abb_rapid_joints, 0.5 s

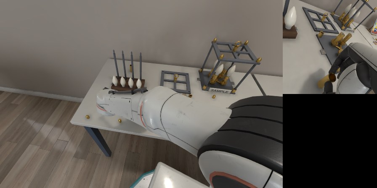R joints -71 10 119 -65 81 104, 339 357 870, 4 -3 -100, 83 -55 5, 8, tips 25 44 154, 25 85 156, 9 62 99, -14 57 89, -30 57 80. Torso joints 424. Base. Head 27 49. Camera 10 193 1487, 58 29 -76, 45 -89 0
MoveAbsJ [-70.7,10.2,119.3,-65.0,81.0,103.6], vmax, fine, tool0;
g_MoveTo 7.9;
Set_thumb [24.7,43.9,153.8];
Set_index [25.3,84.7,155.9];
Set_middle [9.1,61.5,99.4];
Set_ring [-14.3,56.8,88.7];
Set_little [-30.1,56.5,80.2];
Set_torso [424.4];
Set_base [0.0,0.0,0.0];
Set_head [26.6,49.3];

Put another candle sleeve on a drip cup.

MoveAbsJ [-60.8,-1.2,118.7,-67.0,85.4,86.9], vmax, fine, tool0;
g_MoveTo 0.0;
Set_thumb [24.7,51.8,151.9];
Set_index [26.2,78.0,152.8];
Set_middle [9.2,61.6,91.2];
Set_ring [-14.1,58.7,80.8];
Set_little [-30.3,58.6,74.0];
